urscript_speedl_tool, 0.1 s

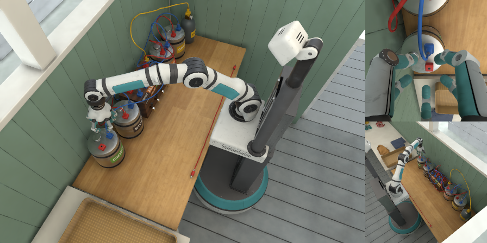R -382 1070 632, -10 99 -2, 17 0 -98, 57, tips 0 -37 146, 35 -12 146, 21 29 147, -21 30 147, -34 -11 147. Base. Camera 1395, 0 86 51, 100 0 0

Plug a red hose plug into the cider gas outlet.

speedl(in_tool([0.011, 0.013, -0.094, -0.01, 0.01, -0.09]), a=5)
rq_move(175)
set_thumb([0.000, 0.048, 0.005])
set_index([0.460, -0.150, -0.210])
set_middle([-0.020, -0.030, 0.000])
set_ring([0.020, -0.030, 0.000])
set_little([-0.460, -0.150, -0.220])
set_base([0.000, 0.000, 0.00])
